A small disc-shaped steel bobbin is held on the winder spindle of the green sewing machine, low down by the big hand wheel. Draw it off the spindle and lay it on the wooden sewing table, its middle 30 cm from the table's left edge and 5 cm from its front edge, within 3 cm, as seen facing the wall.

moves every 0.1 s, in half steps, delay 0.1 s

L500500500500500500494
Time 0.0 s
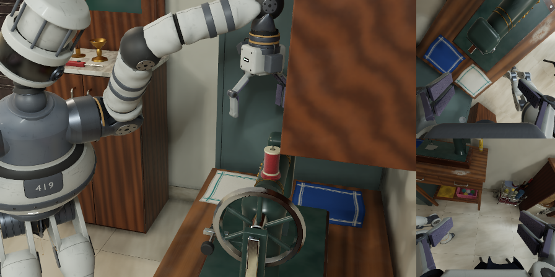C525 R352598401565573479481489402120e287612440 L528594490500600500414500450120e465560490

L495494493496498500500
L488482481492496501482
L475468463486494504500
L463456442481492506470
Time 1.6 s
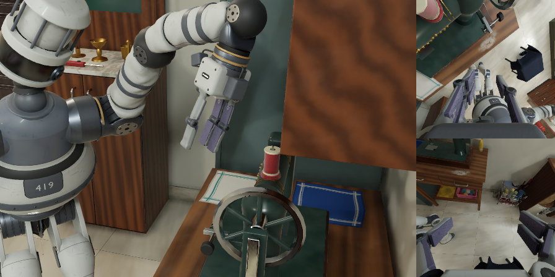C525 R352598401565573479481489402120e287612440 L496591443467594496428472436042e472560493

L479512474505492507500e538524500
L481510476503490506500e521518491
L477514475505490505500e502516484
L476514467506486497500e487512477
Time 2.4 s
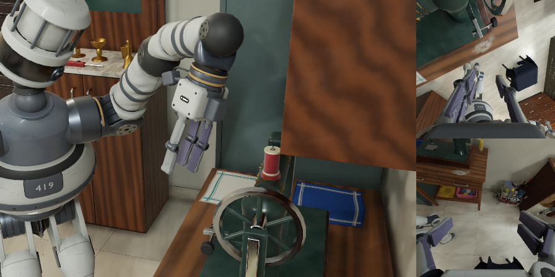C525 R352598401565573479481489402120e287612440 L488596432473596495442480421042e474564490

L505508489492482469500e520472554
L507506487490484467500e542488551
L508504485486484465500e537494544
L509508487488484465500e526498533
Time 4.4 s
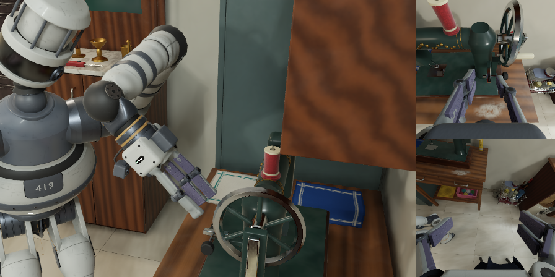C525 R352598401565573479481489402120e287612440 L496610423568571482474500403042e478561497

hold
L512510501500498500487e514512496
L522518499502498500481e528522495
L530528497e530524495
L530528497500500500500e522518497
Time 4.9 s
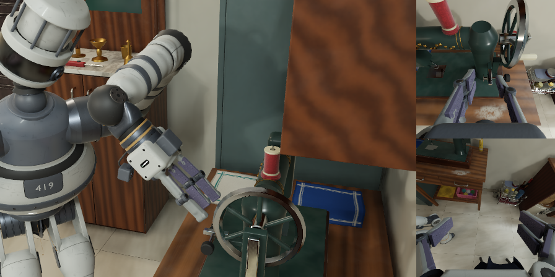C525 R352598401565573479481489402120e287612440 L499612423568571483475501403042e480563497

L524528495
L516520498
L510512497
L506508499
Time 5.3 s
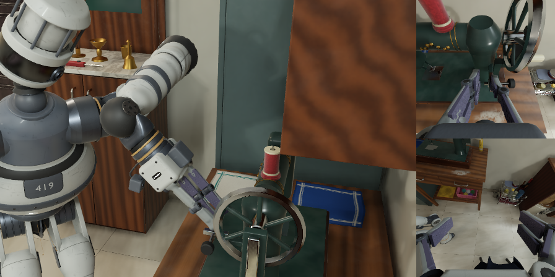C525 R352598401565573479481489402120e287612440 L503617422568571483475500403023e483566496

hold
hold
L500500500
L500500500500500500477
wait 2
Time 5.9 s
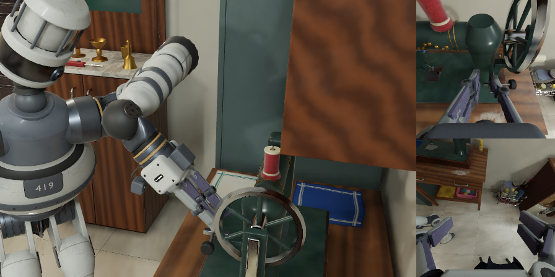C525 R352598401565573479481489402120e287612440 L504618422568571482475500403023e484566496

hold
hold
hold
hold
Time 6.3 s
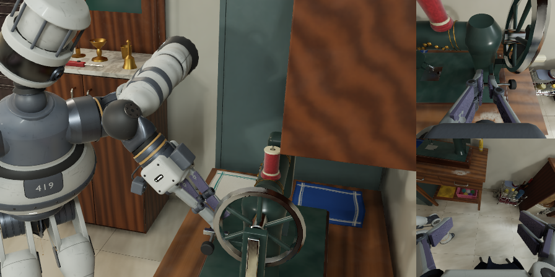C525 R352598401565573479481489402120e287612440 L503618422568571482475500403010e484566496

hold
L500496500
L500492502
L503492508
L504492514
L504494518e514500514
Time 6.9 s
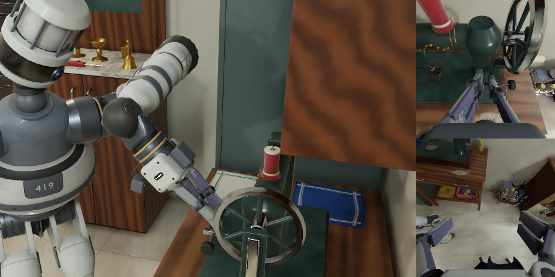C525 R352598401565573479481489402120e287612440 L504617423568571482475500403010e484566497

L505498522e520504518
L509500529e529510521
L510500533e533512524
L507500523e524510515
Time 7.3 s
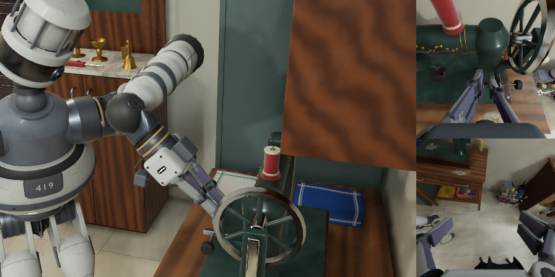C525 R352598401565573479481489402120e287612440 L505616427569571482475500403010e487566501

hold
hold
hold
hold
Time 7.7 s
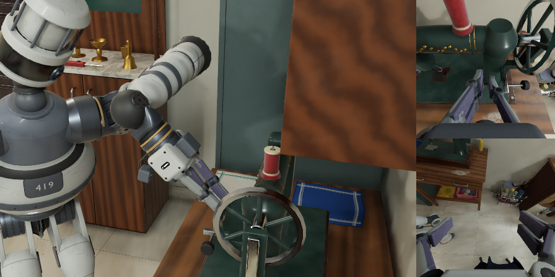C525 R352598401565573479481489402120e287612440 L506616430568571482475500403010e491567503

L498504514
L492510531500498500500
L487520558500492502500
L485528576501484506500
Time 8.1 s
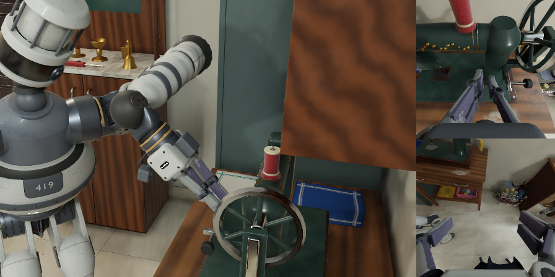C525 R352598401565573479481489402120e287612440 L505617433569571482475500403010e491567504

L483540593501478508500e523504540
L483546599501472510500e525508537
L484552601501466512500e524512531
L485554598501464512500
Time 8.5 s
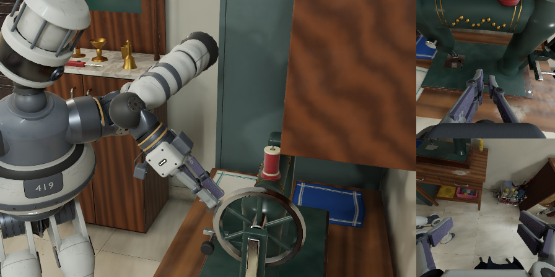C525 R352598401565573479481489402120e287612440 L501624449567573490487498401010e495567512

L487558596501462512500
L489558594500462514500
L493558591500460514500
L494560587500460514500e530530529
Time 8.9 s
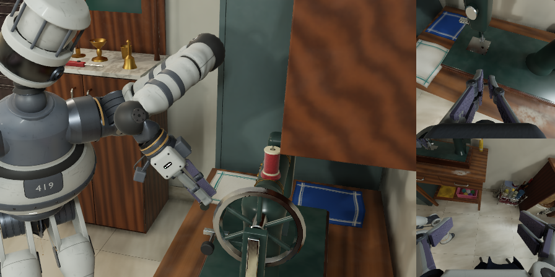C525 R352598401565573479481489402120e287612440 L499636470561579506514497401010e501570520

L494564583502460514500e534536528
L495568581502462514500
L499572577501468510500
L500574566499478506500
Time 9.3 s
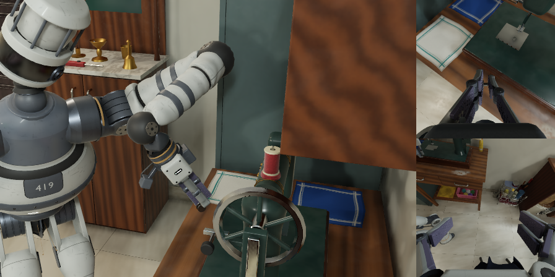C525 R352598401565573479481489402120e287612440 L498647485552583519536499407010e505575525

L502566548500488504500
L501554528
L501536512e512524499
L498522504
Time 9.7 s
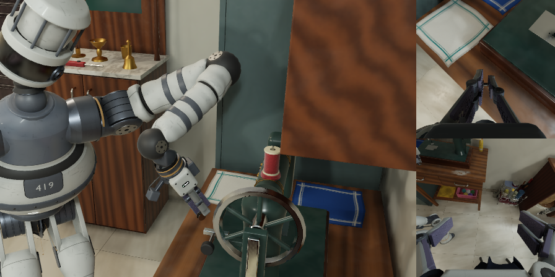C525 R352598401565573479481489402120e287612440 L498660495547585525546500411010e509582528

L500510500
L500504500
hold
hold
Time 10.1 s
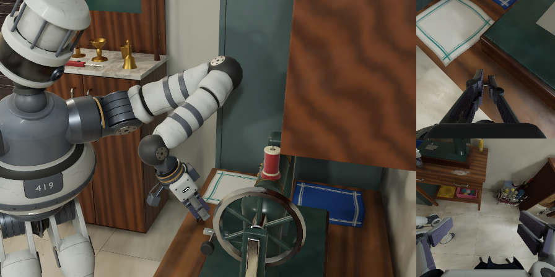C525 R352598401565573479481489402120e287612440 L498664495547585524546500411010e510584527

L500500500500500500520
hold
hold
hold
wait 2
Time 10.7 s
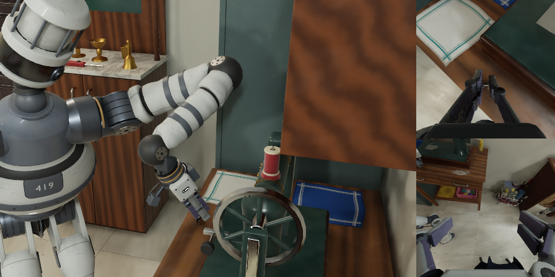C525 R352598401565573479481489402120e287612440 L498664496547585524546500411021e510584527

hold
hold
L500496498500500500508
L498488498
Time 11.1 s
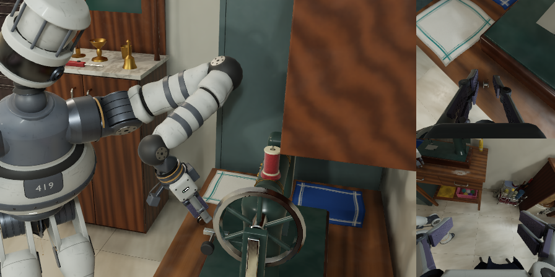C525 R352598401565573479481489402120e287612440 L498664496547585524546500411030e510584527

L494472497500500500511
L489454495
L487434493500500500513
L485420492
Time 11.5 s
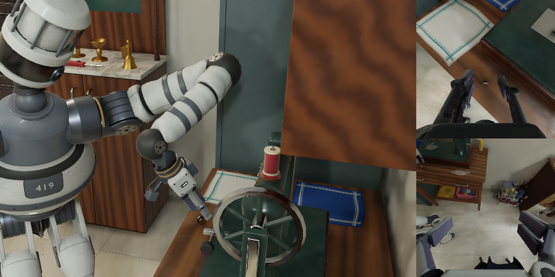C525 R352598401565573479481489402120e287612440 L496657495547585524546500411053e508580529

L483420492e482466514
L485430492
L491452495
L496476498
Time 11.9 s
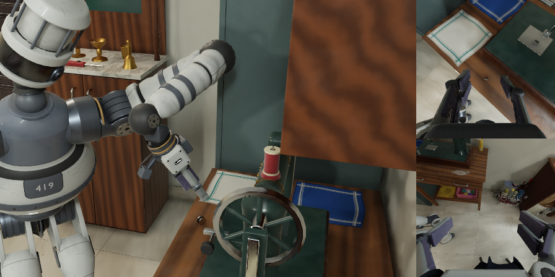C525 R352598401565573479481489402120e287612440 L494643493547585524546500411062e506575531

hold
L500500500
hold
hold
